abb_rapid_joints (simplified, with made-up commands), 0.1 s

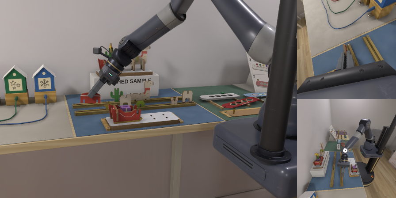R joints -38 56 69 50 36 100, 507 478 81, 8 63 -77, 99 -14 -2, 5. Torso joints 534. Base. Camera -540 629 371, 90 -32 -28, -33 -94 3
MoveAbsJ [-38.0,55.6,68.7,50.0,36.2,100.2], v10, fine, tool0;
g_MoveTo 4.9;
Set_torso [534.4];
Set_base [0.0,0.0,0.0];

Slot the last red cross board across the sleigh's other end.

MoveAbsJ [-38.9,51.4,76.6,57.1,28.7,100.6], v400, fine, tool0;
g_MoveTo 0.0;
